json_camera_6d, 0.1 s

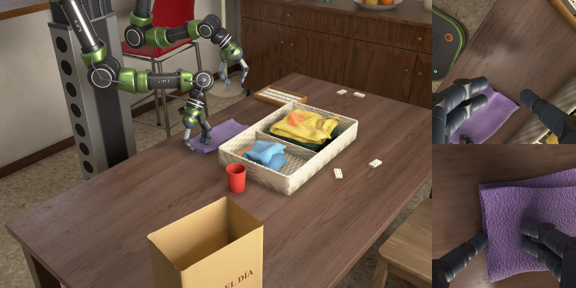R -65 -1 1666, 12 84 53, 71 -45 55, 38, tips 0 -28 145, 12 27 146, -12 27 146. L 75 -256 1824, 14 90 42, 97 -5 -22, 36, tips 0 27 145, 12 -26 146, -12 -26 147. Base. Camera 864, -4 -86 -51
{"right": {"position": [-0.065, -0.001, 1.666], "rotation": [-0.698, -0.306, 0.648, 0.706, -0.449, 0.548], "gripper": 0.038, "thumb": [0.000, -0.028, 0.145], "index": [0.012, 0.027, 0.146], "middle": [-0.012, 0.027, 0.146]}, "left": {"position": [0.075, -0.256, 1.824], "rotation": [0.173, -0.439, 0.882, 0.975, -0.052, -0.217], "gripper": 0.036, "thumb": [0.000, 0.027, 0.145], "index": [0.012, -0.026, 0.146], "middle": [-0.012, -0.026, 0.147]}, "base": [0.000, 0.000, 0.000]}

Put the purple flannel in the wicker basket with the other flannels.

{"right": {"position": [-0.066, 0.002, 1.667], "rotation": [-0.698, -0.307, 0.647, 0.706, -0.448, 0.549], "gripper": 0.030, "thumb": [0.000, -0.023, 0.145], "index": [0.012, 0.023, 0.146], "middle": [-0.012, 0.023, 0.146]}, "left": {"position": [0.075, -0.255, 1.824], "rotation": [0.173, -0.439, 0.882, 0.975, -0.052, -0.217], "gripper": 0.036, "thumb": [0.000, 0.027, 0.146], "index": [0.012, -0.027, 0.146], "middle": [-0.012, -0.026, 0.147]}, "base": [0.000, 0.000, 0.000]}
